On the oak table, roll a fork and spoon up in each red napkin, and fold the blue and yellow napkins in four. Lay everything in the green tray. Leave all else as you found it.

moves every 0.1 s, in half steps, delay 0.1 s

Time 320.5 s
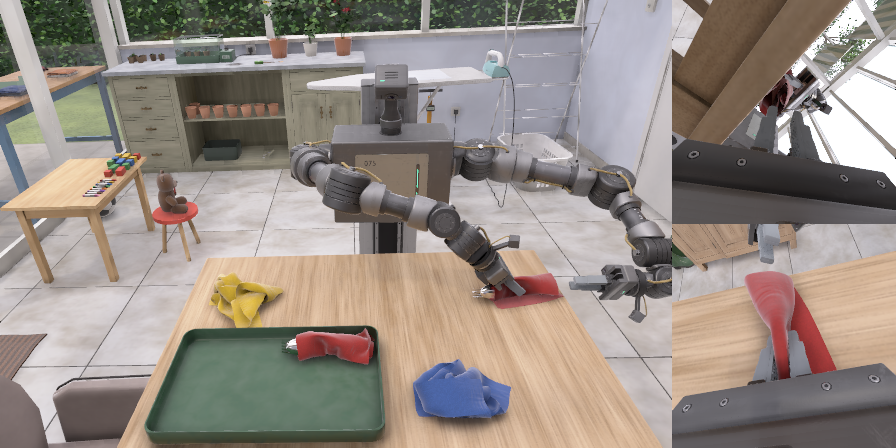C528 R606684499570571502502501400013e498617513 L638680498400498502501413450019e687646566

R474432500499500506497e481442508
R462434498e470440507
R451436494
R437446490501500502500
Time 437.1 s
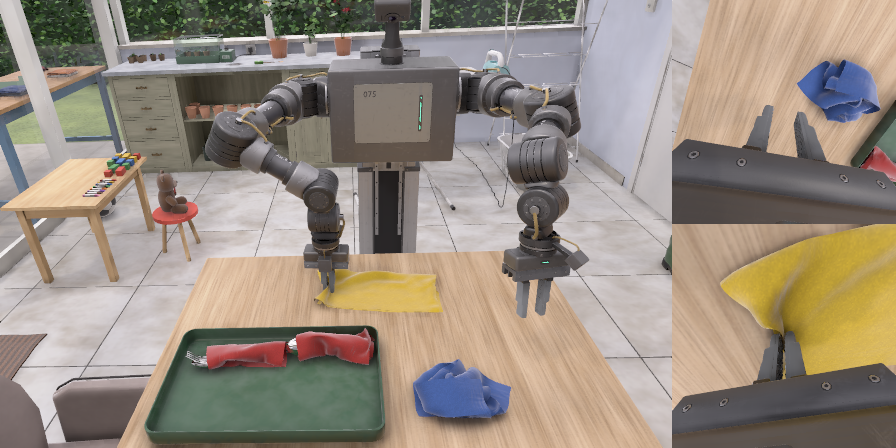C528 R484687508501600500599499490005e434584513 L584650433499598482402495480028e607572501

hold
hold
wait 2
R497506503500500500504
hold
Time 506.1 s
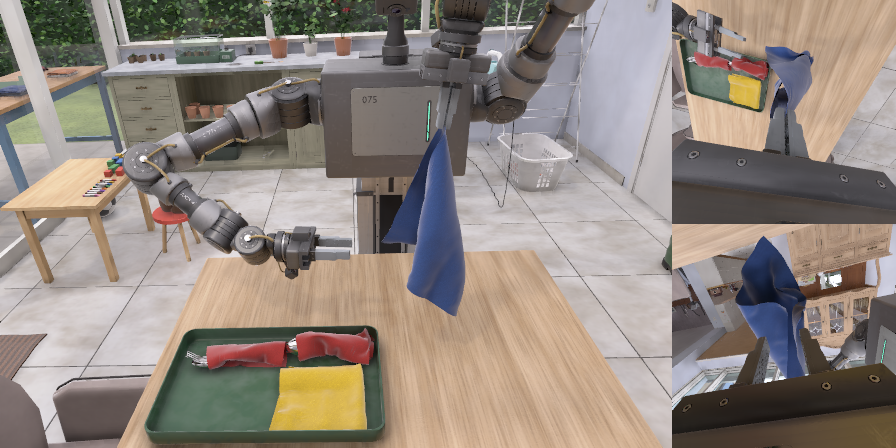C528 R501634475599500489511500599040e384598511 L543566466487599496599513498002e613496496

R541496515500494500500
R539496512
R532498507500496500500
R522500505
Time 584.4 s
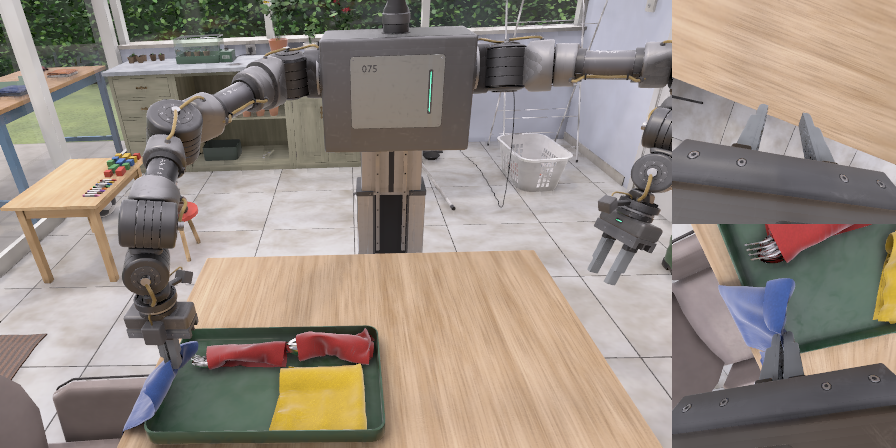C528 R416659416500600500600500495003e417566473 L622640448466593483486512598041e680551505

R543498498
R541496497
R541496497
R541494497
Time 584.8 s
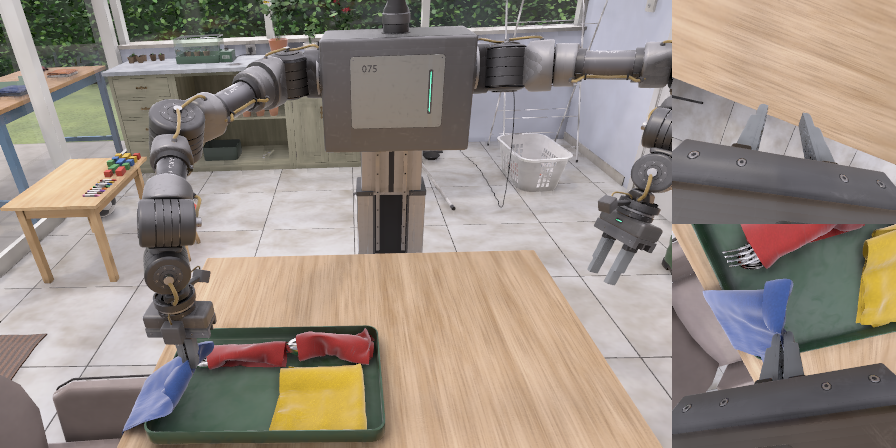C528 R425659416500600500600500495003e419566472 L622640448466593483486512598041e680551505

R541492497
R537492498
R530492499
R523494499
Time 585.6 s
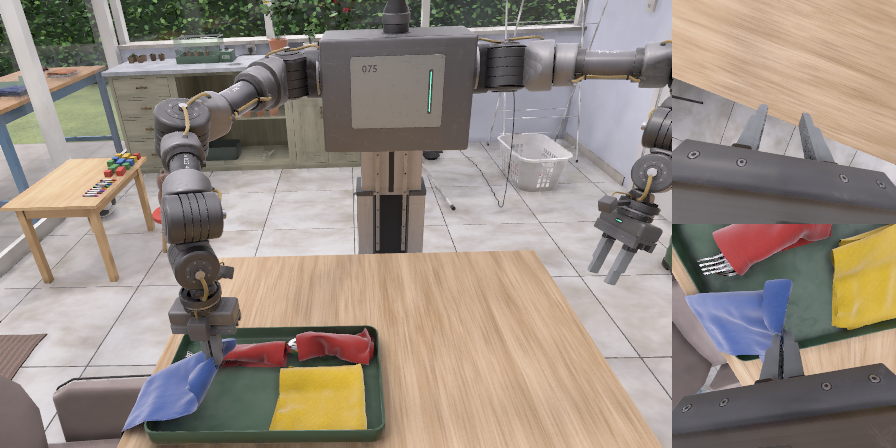C528 R435657415500600500600500495003e422565470 L622640448466593483486512598041e680551505

hold
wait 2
R508498501
R517496499
R526494497
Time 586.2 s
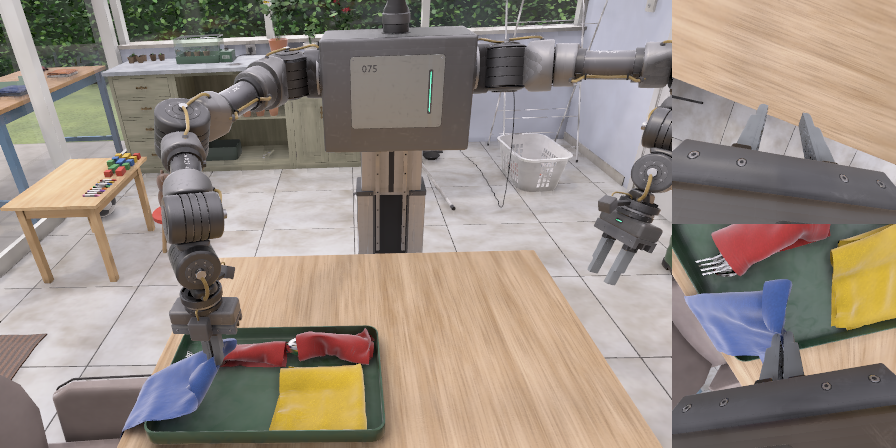C528 R436657415500600500600500495003e422565470 L622640448466593483486512598041e680551505

R530494496
R534492498
R537490498
R537488498e518486488
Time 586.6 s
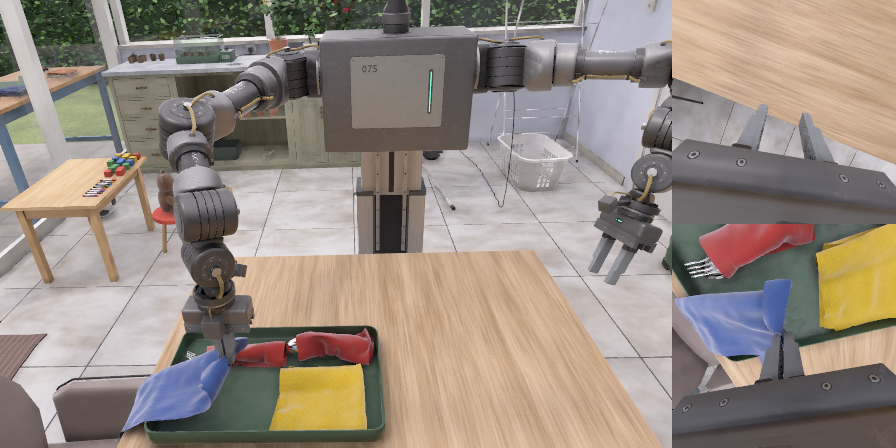C528 R442655414500600500600500495003e425564469 L622640448466593484486512598041e680551505

R539486497e521480488
R537484498e519480489
R537486498
R533488499
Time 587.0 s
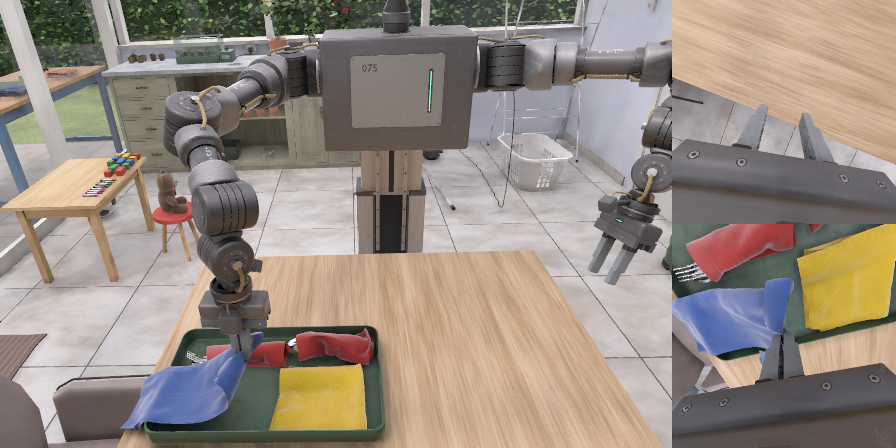C528 R451652414500600500600500495003e429560466 L623640448466593483486512598041e680550505

R528490500
R522488498
R514492499
R507496499e505490496
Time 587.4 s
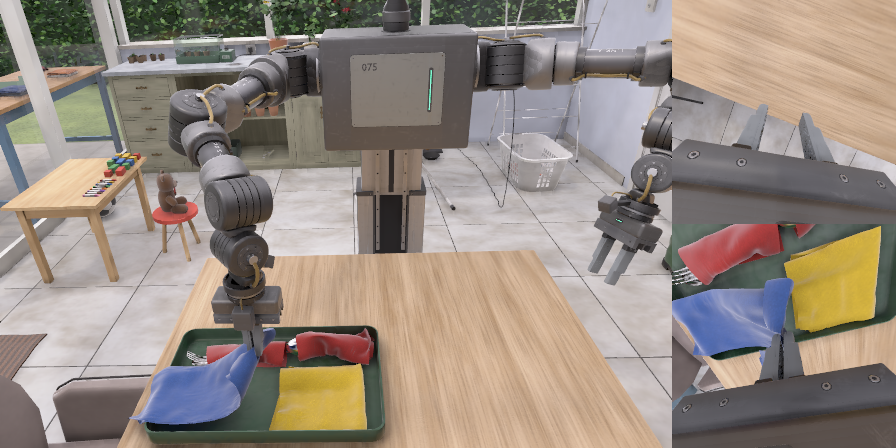C528 R455650414500600500600500495003e431560466 L622640448466593484486512598041e680550505

R503498500
hold
hold
hold
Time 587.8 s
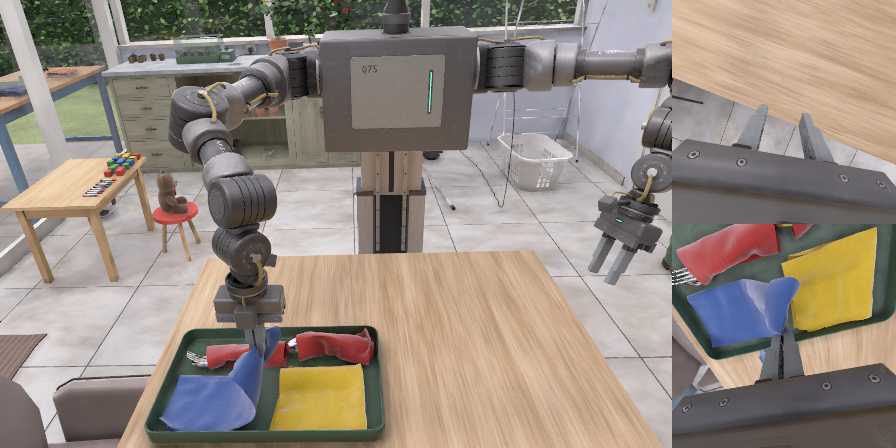C528 R456650414500600500600500495003e432558465 L622640448466593484486512598041e680551505

hold
hold
hold
hold
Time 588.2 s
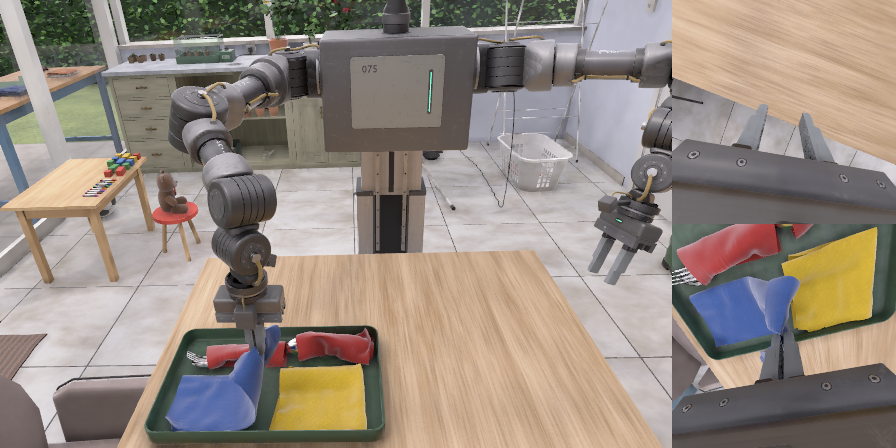C528 R456650414500600500600500495003e432558465 L622640448466593483486512598041e680551505

hold
hold
hold
hold
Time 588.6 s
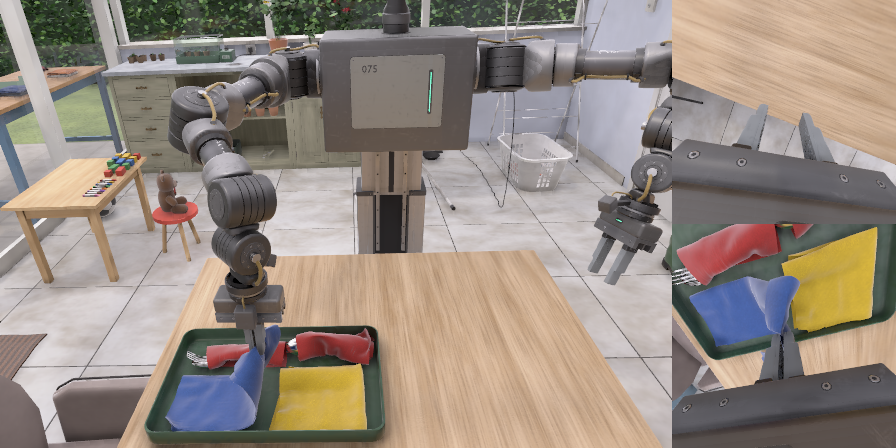C528 R456650414500600500600500495003e432558465 L622640448466593484486512598041e680551505

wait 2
R493504501
R487508500
R478514502
R476516502
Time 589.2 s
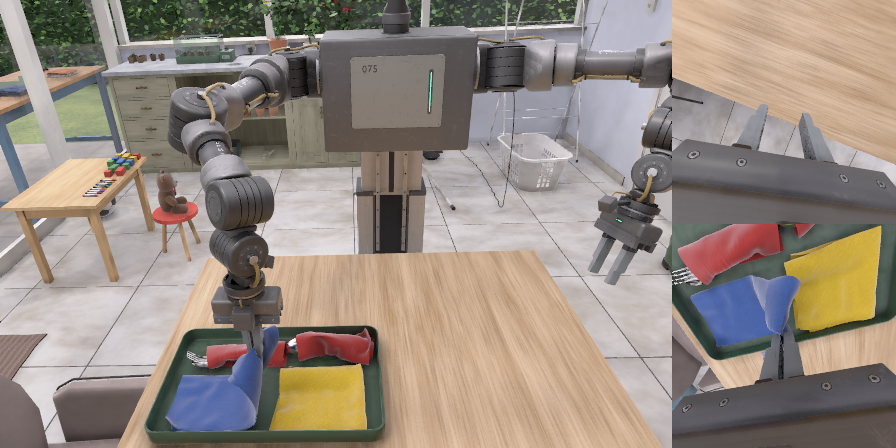C528 R455651414500600500600500495003e431559465 L623640448466593483486512598041e680551505

R471518503
R470520501
R468520503
R470520501
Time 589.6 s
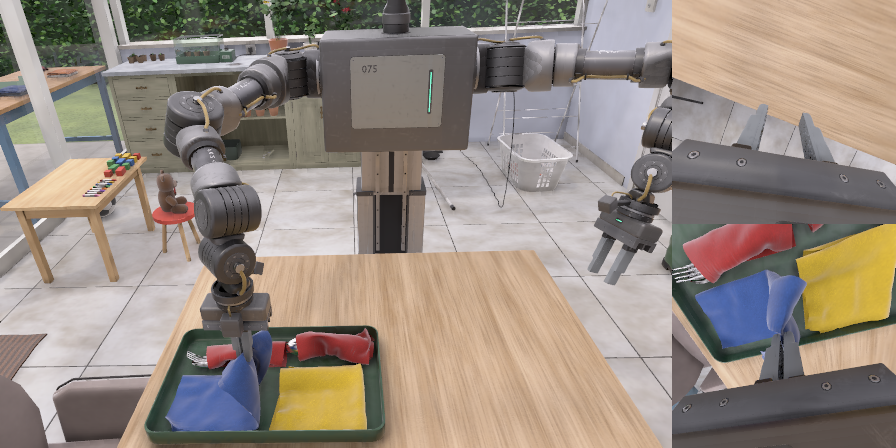C528 R449655414500600500600500495003e429561466 L622640448466593483486512598041e680551505

R468520503
R468522503
R468520503
R470520501
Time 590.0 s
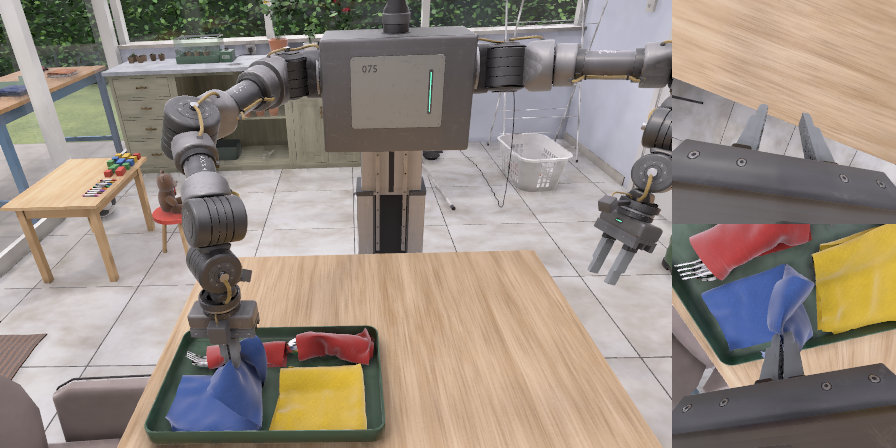C528 R443659414500600500600500495003e427563468 L622640448466593483486512598041e680551505

R473518502
R476516502
R481512502
R486508501
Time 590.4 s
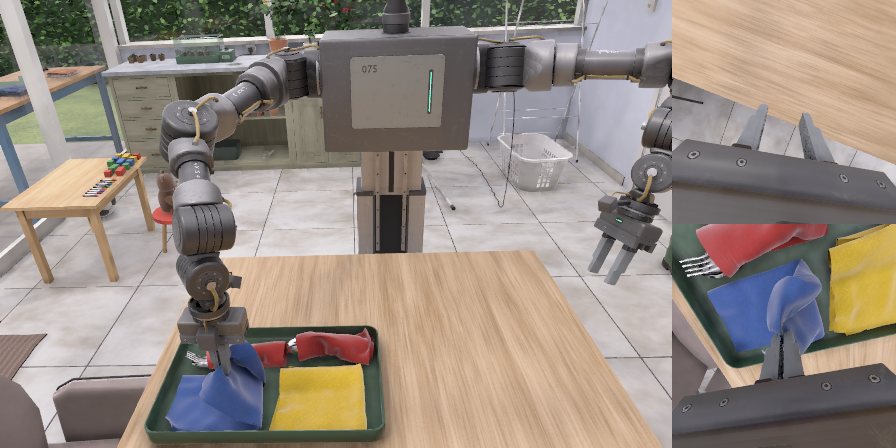C528 R438662415500600500600500495003e425566468 L622640448466593483486512598041e680551505

R493504501
hold
hold
hold
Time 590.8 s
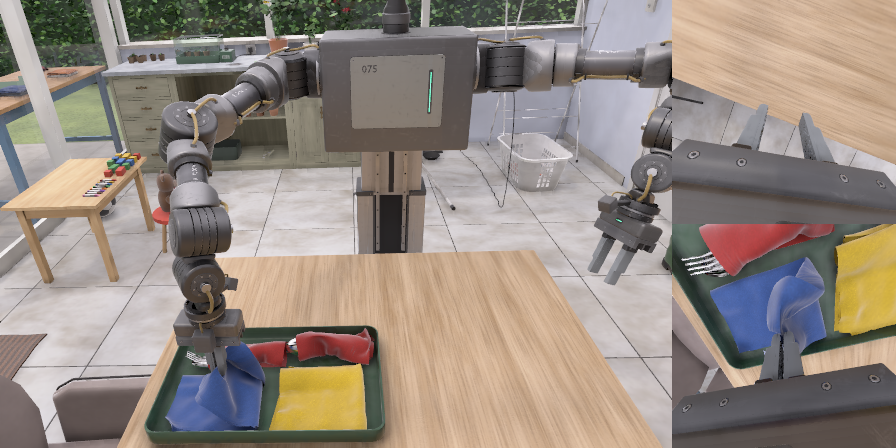C528 R436663415500600500600500495003e425566469 L622640448466593483486512598041e680551505

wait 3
R500498500
R497488500
R493476501
R486460501498500501500
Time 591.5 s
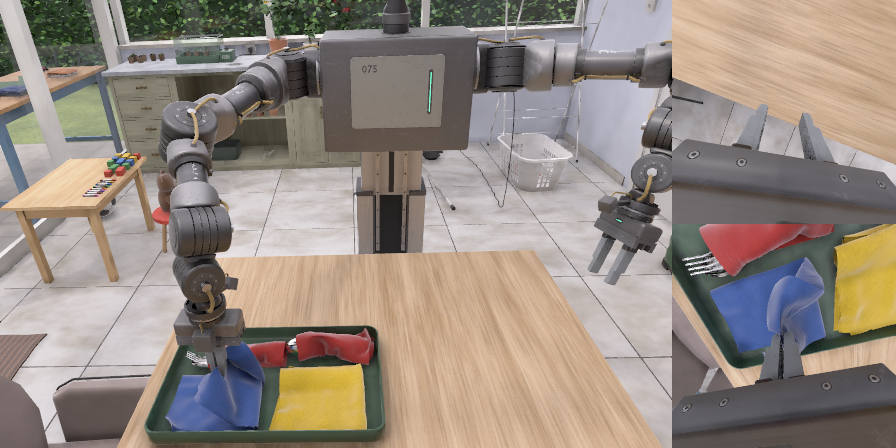C528 R436662415500600500600500495003e424566469 L622640448466593484486512598041e680551505

R483452504
R478444502497500500500
R478442502497500500500
R477440504497502500500
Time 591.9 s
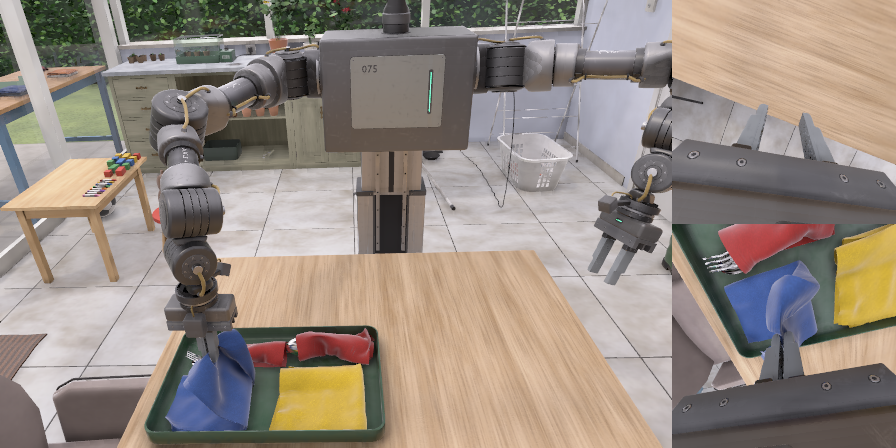C528 R433654415500600498600500495003e420560471 L622640448466593483486512598041e680551505

R477442504497500500500
R474442506497500500500
R473442505497500500500
R474440506
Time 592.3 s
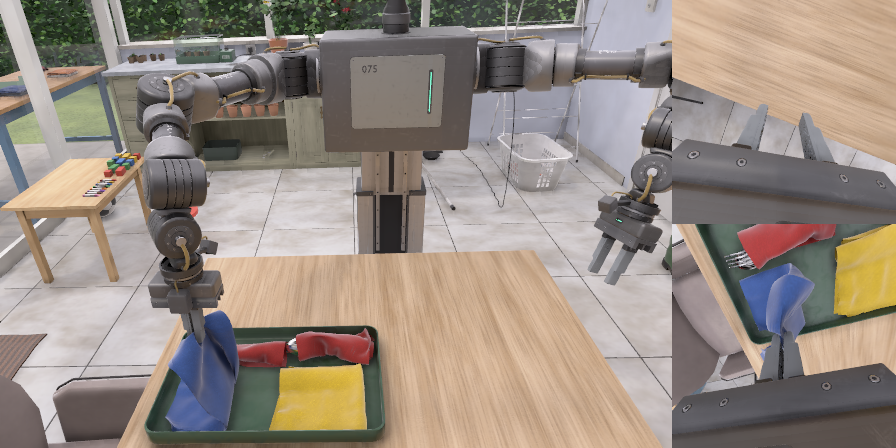C528 R429642416500600496600500495003e414553474 L622640448466593484486512598041e680551505

R473440505497500500500
R474434503496500501500e484448518
R473432505e487440521
R471428506497500500500
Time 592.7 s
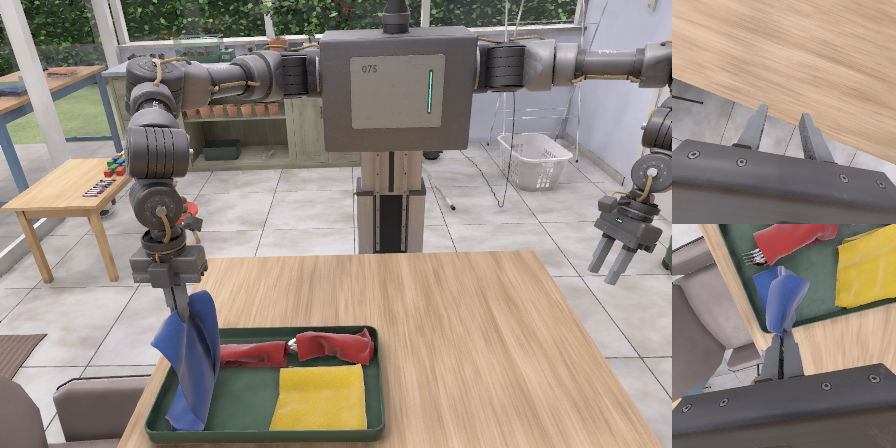C528 R423630416500600494600500495003e410545478 L622640448466593484486512598041e680551505

R470430507497500500500
R470432507496500501500e488452523
R470438507e491452523
R465444508496500501500e489460522
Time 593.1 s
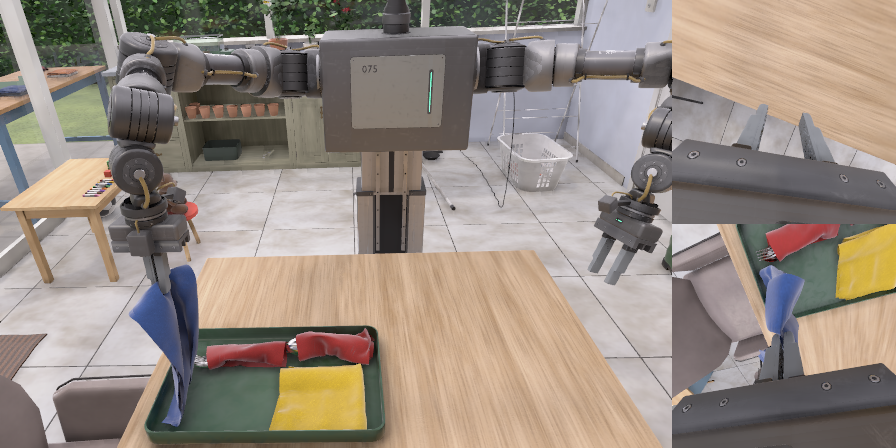C528 R417614418499600491600500495003e407532484 L622640448466593484486512598041e680551505

R465454508
R462468511497500500500
R458480512497500500500
R451492512
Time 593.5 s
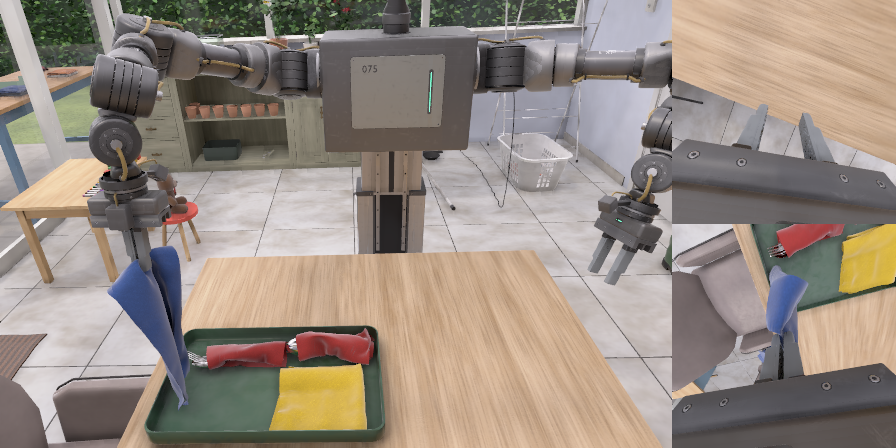C528 R410606419500599489600500495003e403528488 L623640448466593484486512598041e680551505

R445498515
R436502520
R431502523
R428504526
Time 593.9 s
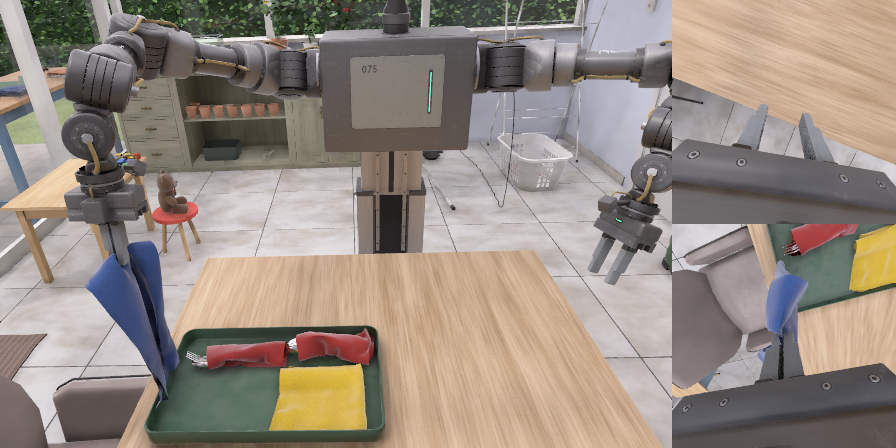C528 R400606422500599488600500495003e400529491 L622640448466593483486512598041e680551505

R428504526
R431506526
R440506521
R450508518
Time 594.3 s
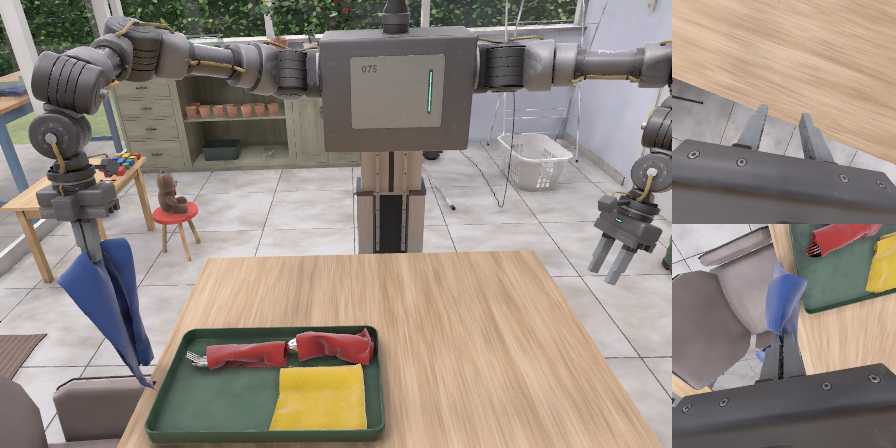C528 R386606427500599488600500495003e396530495 L622640448466593483486512598041e680551505

R462510513
R471520511501502502500
R476532509
R481548508503500500500
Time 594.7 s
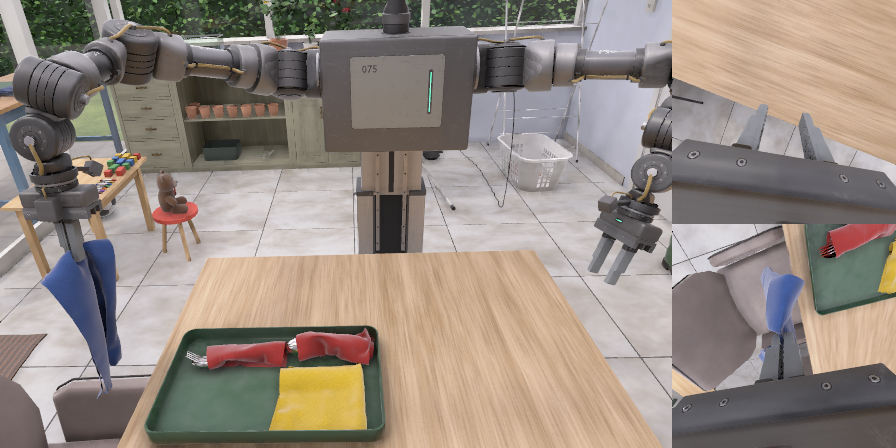C528 R378609429499599488600500495003e394532497 L622640448466593483486512598041e680551505

R482562507
R484570506503500500500
R485576504
R490576503
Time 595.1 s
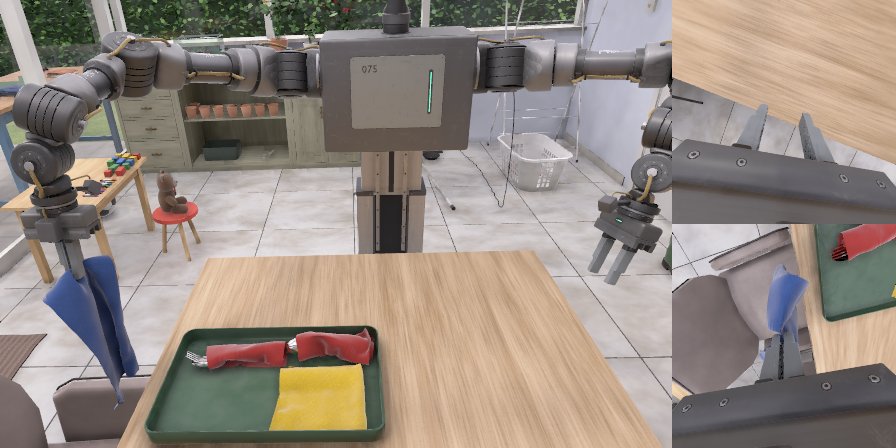C528 R374620431499599490600500495003e393539496 L622640448466593483486512598041e680551505

R493576504502500499500
R497572503e501552489
R500570500503500500500
R503570500
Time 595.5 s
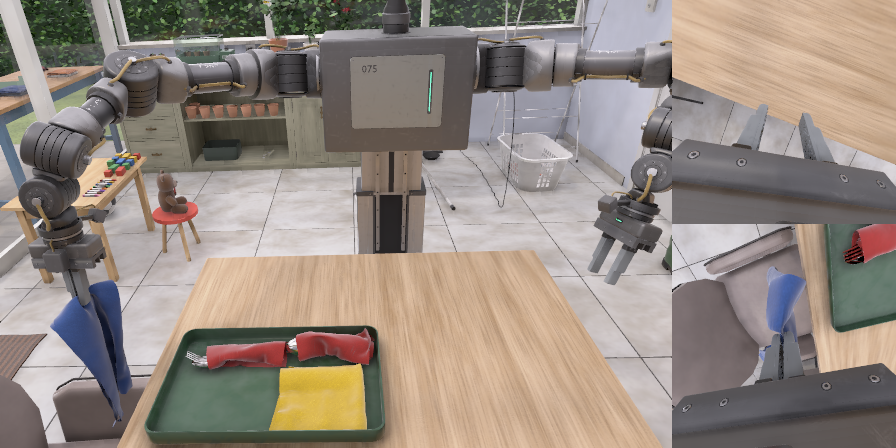C528 R373635431500600491600500495003e393548493 L622640448466593483486512598041e680551505

R504574499
R504572499500500500500
R507572499503500500500
R508566501
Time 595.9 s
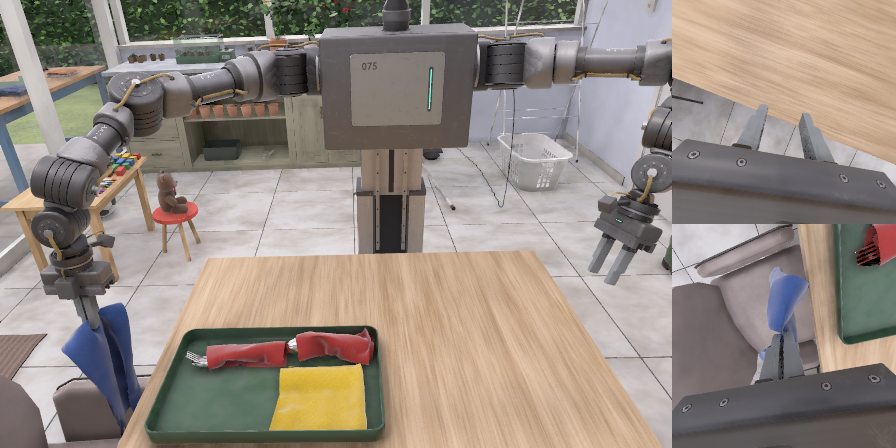C528 R373651431500600493600500495003e396559489 L622640448466593483486512598041e680550505

R512560498
R513550500500500500500
R520540499502500499500
R536530496
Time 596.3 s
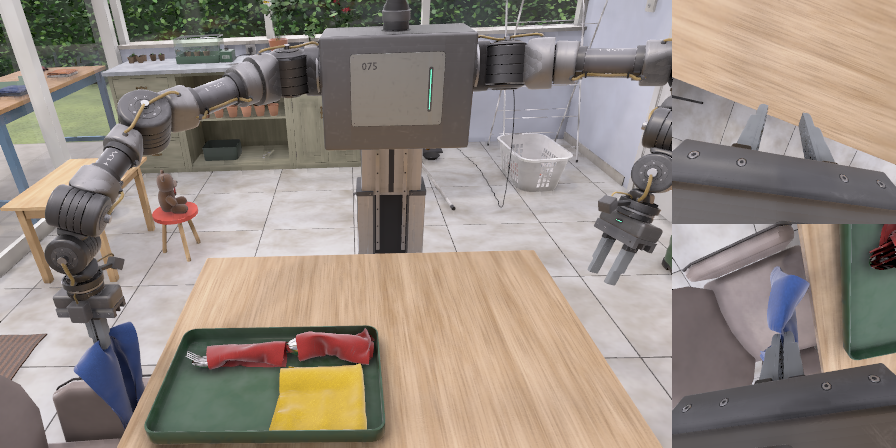C528 R375661431499600494600500495003e398565488 L622640448466593484486512598041e680550505

R553524492
R561514486
R560506482503500500500
R555502470
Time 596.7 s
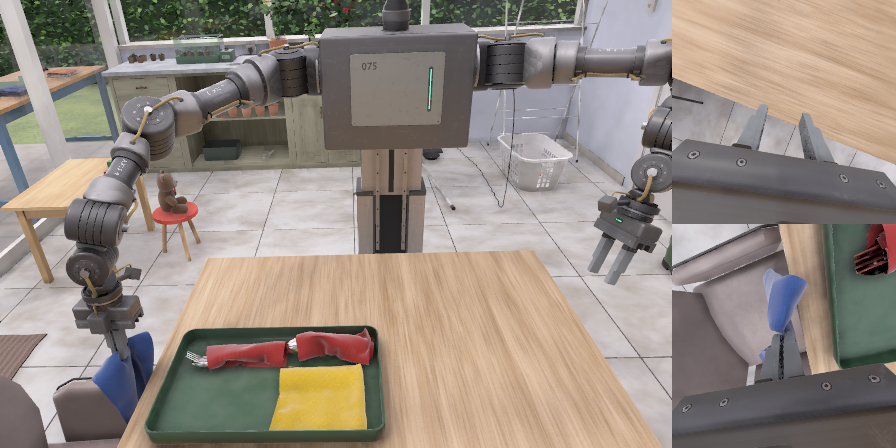C528 R384667430500600495600500495003e400567487 L622640448466593483486512598041e680550505

R548500458504500499500
R542500450504500499500
R539498450506500501500e578518443
R534498454e577524449
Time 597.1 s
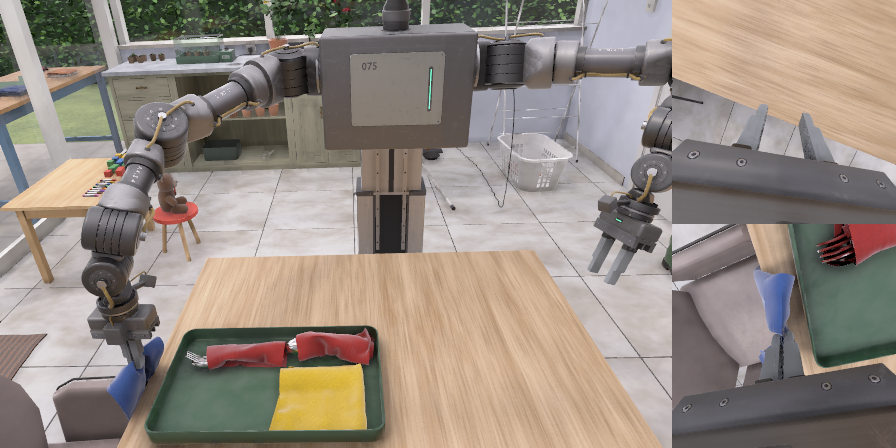C528 R394667423500600497600500495003e410570478 L622640448466593483486512598041e680550505

R525496458503500500500e581530456
R516496469
R511498475
R507498486
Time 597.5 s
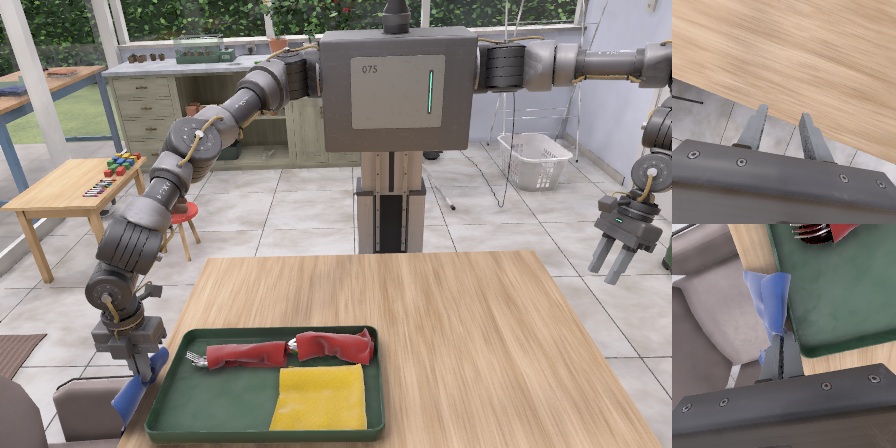C528 R400666415500600500600500495003e425575470 L623640448466593483486512598041e680551505

R503500495
hold
hold
hold
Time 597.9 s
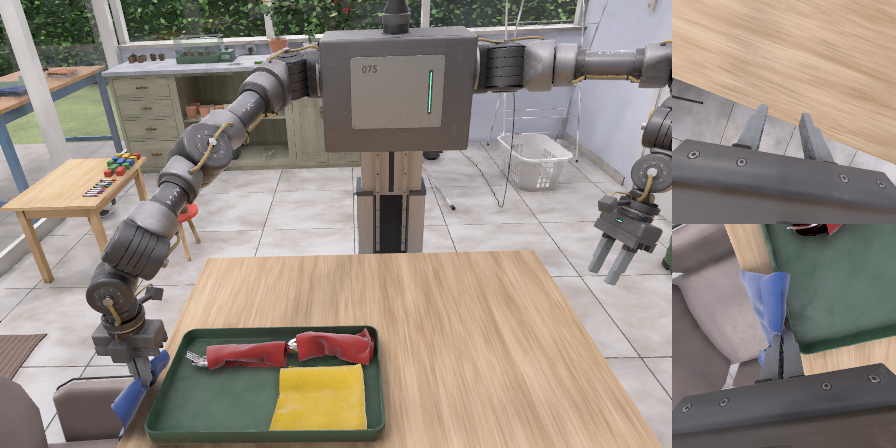C528 R401666413500600500600500495003e428576469 L622640448466593483486512598041e680551505

hold
hold
hold
hold
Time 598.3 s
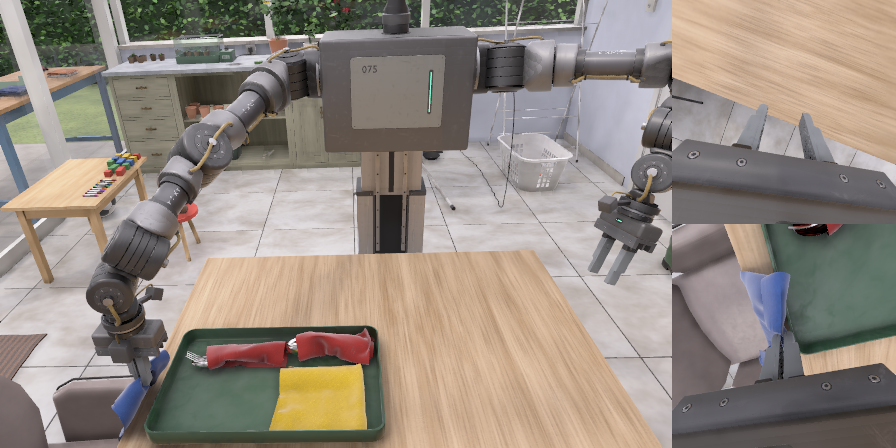C528 R401666413500600500600500495003e428576469 L622640448466593484486512598041e680551505

hold
hold
hold
hold
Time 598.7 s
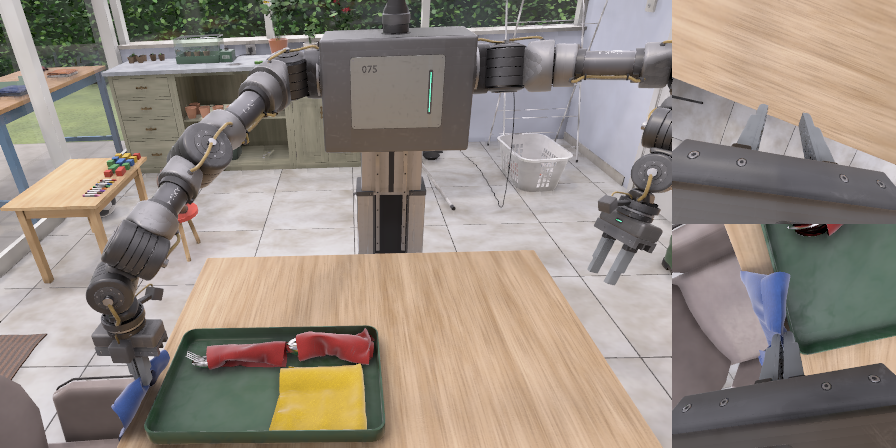C528 R401666413500600500600500495003e428576469 L622640448466593484486512598041e680551505

hold
hold
hold
hold
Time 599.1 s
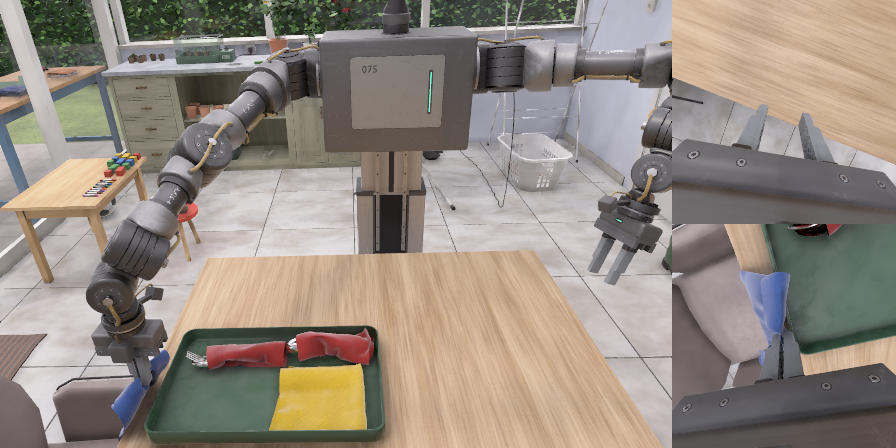C528 R401666413500600500600500495003e428576469 L622640448466593483486512598041e680551505

hold
R507500499e510506497
R514500499e512504495
R524500498e507498496
R527498495e500490497
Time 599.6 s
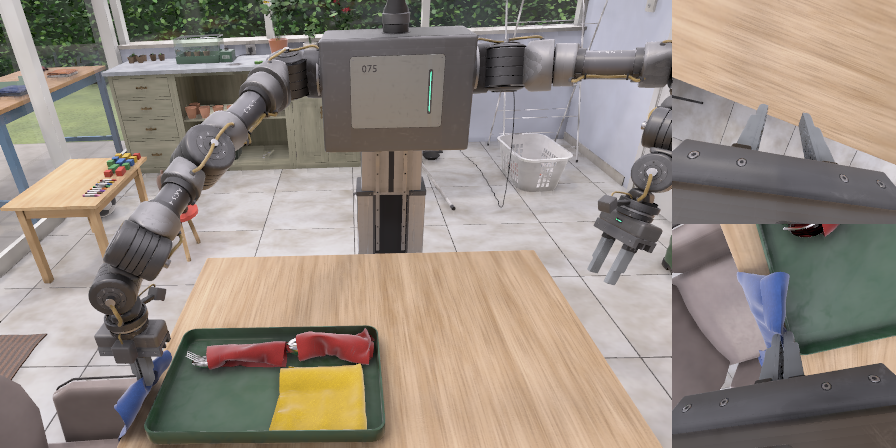C528 R403666413500600500600500495003e430577468 L622640448466593483486512598041e680551505

R533498496
R536498496
R537500498
R537500498
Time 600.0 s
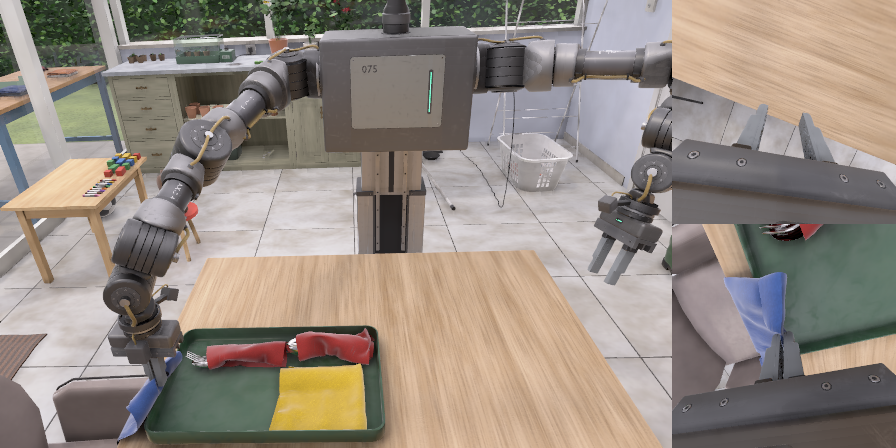C528 R409666412500600500600500495003e429575468 L622640448466593484486512598041e680551505

R537500498
R537498498
R536496499
R534494498
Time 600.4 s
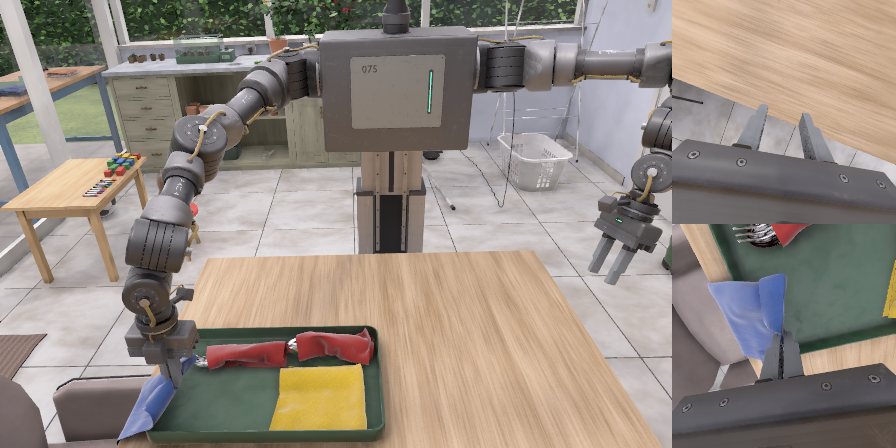C528 R417666412500600500600500495003e428573468 L622640448466593484486512598041e680551505

R532494497
R529494497
R522496498
R516498500
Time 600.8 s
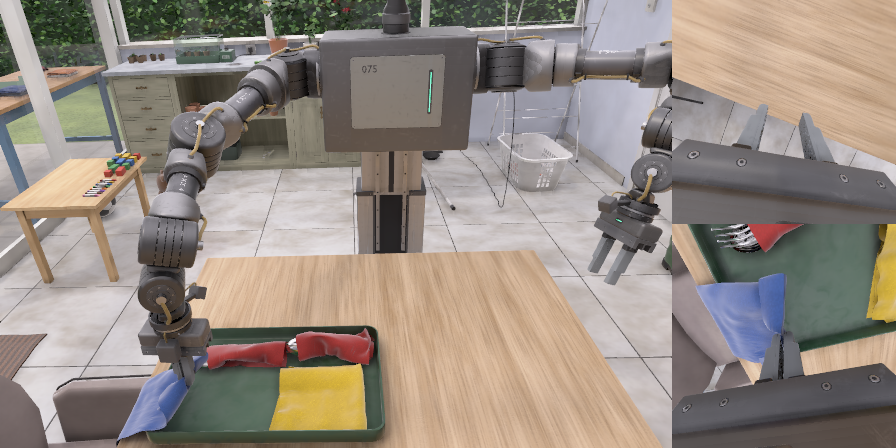C528 R422665411500600500600500495003e428571468 L622640448466593483486512598041e680551505

hold
hold
hold
R500500500
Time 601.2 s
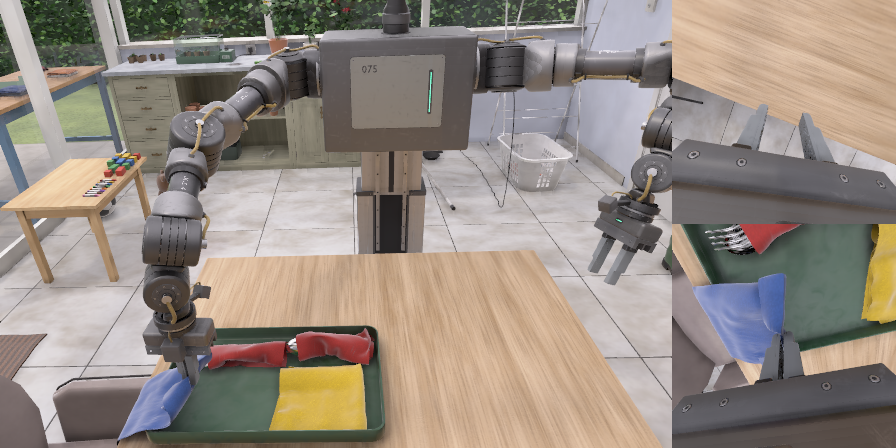C528 R424665411500600500600500495003e428571468 L622640448466593483486512598041e680551505

hold
hold
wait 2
R508498501
R517496502
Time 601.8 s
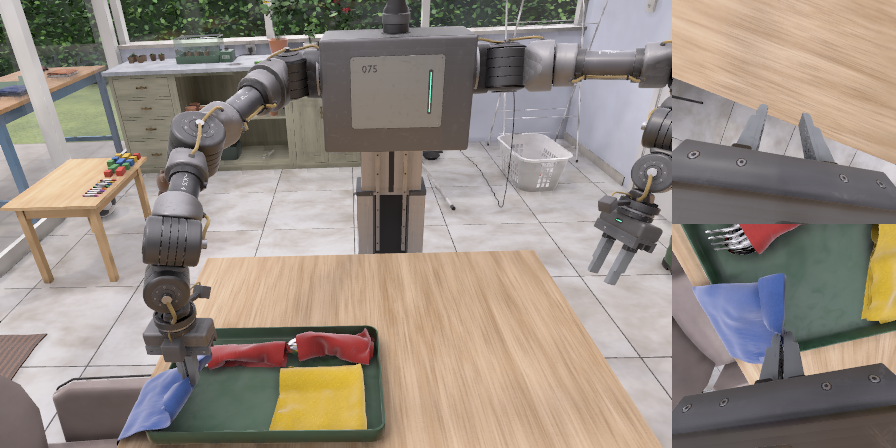C528 R424665411500600500600500495003e428571468 L622640448466593483486512598041e680551505

R527494501
R534492500
R538492499
R541492500
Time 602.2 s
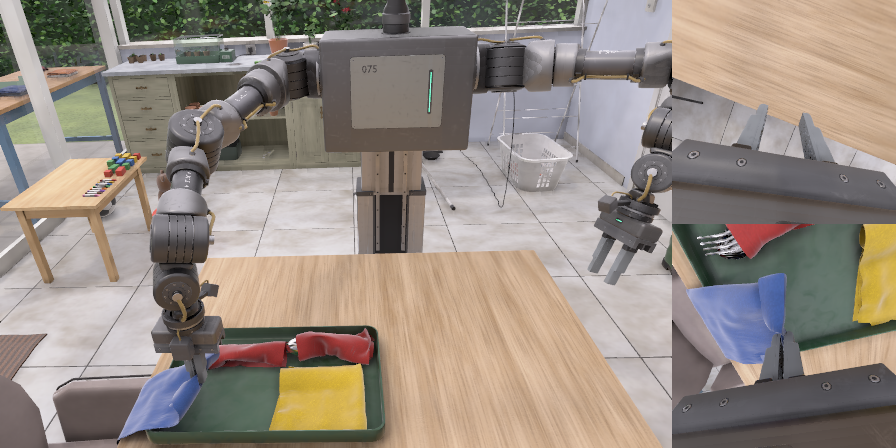C528 R429664411500600500600500495003e427570468 L622640448466593483486512598041e680551505

R543490501
R543488501
R541488502
R543490501502500499500
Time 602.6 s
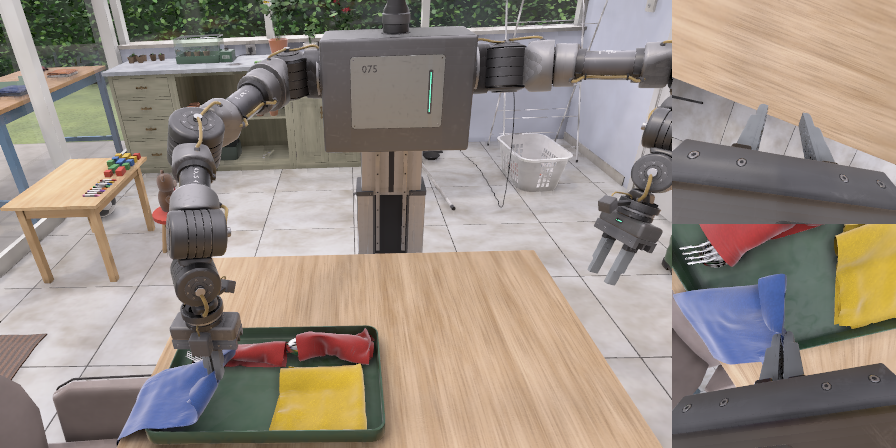C528 R437662412500600500600500495003e428568467 L622640448466593484486512598041e680551505

R541490502
R541488502
R541486502
R543486501
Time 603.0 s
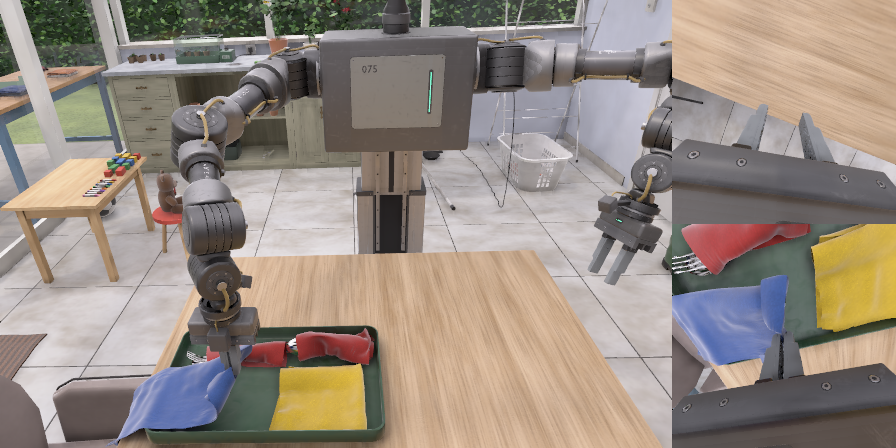C528 R445660412500600500600500495003e430567466 L622640448466593484486512598041e680551505

R540486501
R540486501
R540484498e519484492
R540484498e521478491
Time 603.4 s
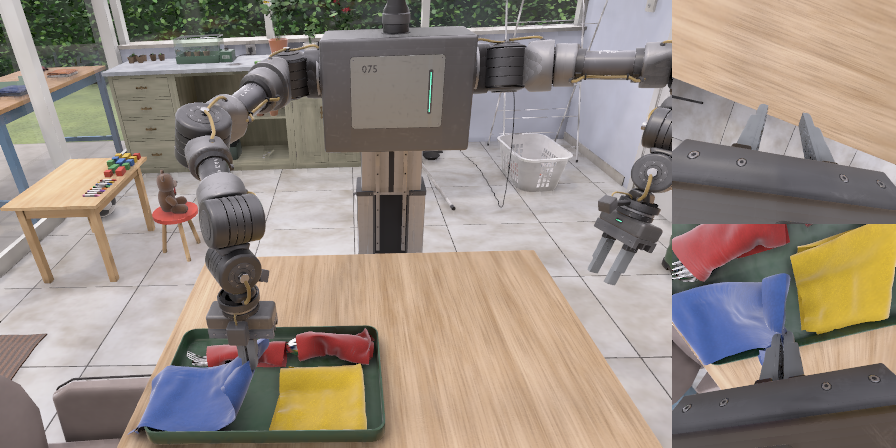C528 R453657412500600500600500495003e433566465 L622640448466593483486512598041e680551505

R536484499e519478492
R530488501
R523490499
R514494499
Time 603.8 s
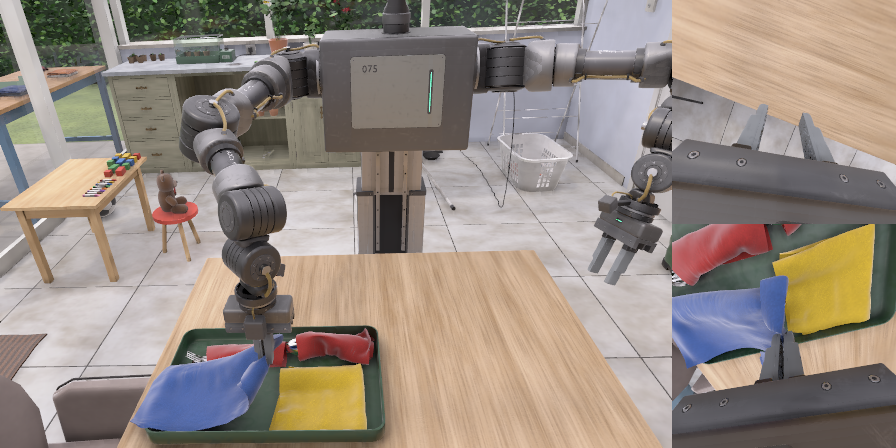C528 R460654412500600500600500495003e437562464 L623640448466593483486512598041e680551505

R507496499
R503498500
hold
hold
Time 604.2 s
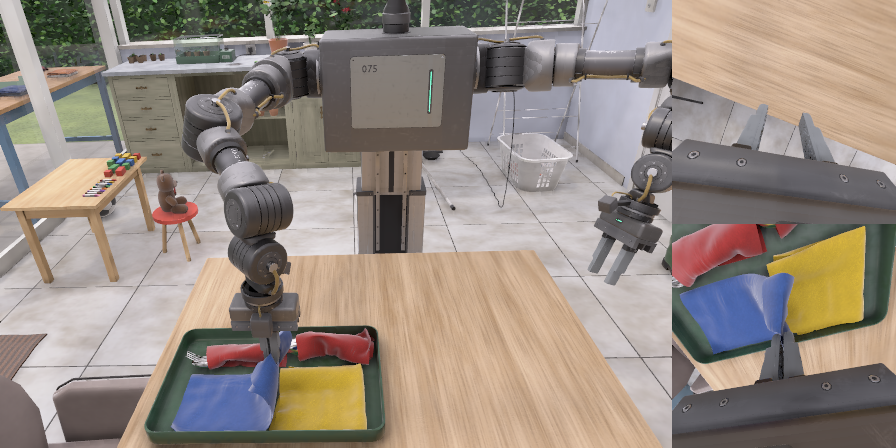C528 R462653412500600500600500495003e438562463 L622640448466593484486512598041e680551505

hold
hold
hold
R490502500
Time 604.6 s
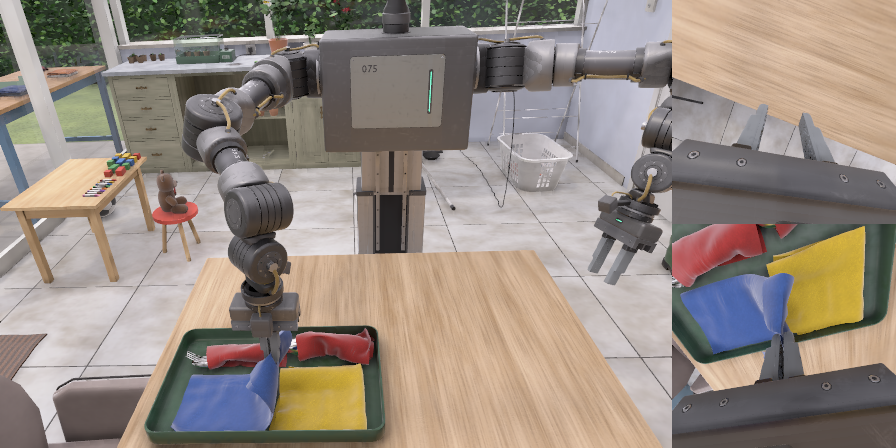C528 R462653412500600500600500495003e438562463 L622640448466593483486512598041e680551505

R481506502
R470510504
R465512505
R461516506
